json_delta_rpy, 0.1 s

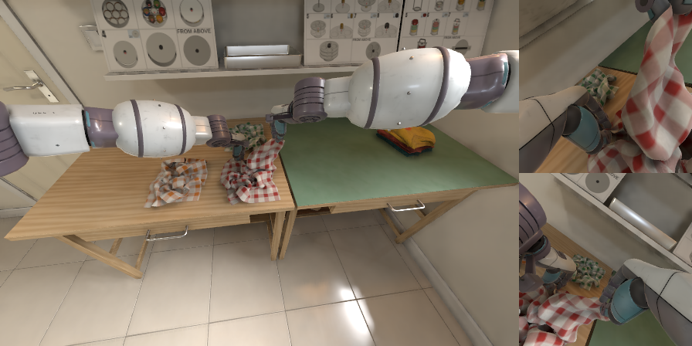R 773 -162 948, 17 1 -98, 98 6 17, 0, tips 21 52 152, 30 69 154, 6 66 152. L 846 -10 799, 4 -2 -100, -94 35 -4, 1, tips 22 -50 151, 30 -71 154, 6 -72 153. Base. Head -9 46. Camera 234 -12 1323, 69 -10 -72, -15 -99 0

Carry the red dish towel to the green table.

{"left": {"position": {"x": -0.7, "y": 0.2, "z": 0.2}, "grip": 0.00}}
